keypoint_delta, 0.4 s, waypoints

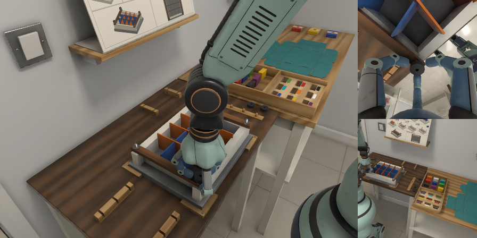R 44 471 373, 0 100 2, 92 1 -38, 37, tips 0 -27 132, 23 13 132, -23 13 132. Base. Camera 554, -1 61 79, 100 2 0

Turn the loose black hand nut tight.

R501499500511501495487501505t500507500i493497500m507497500 B499500500
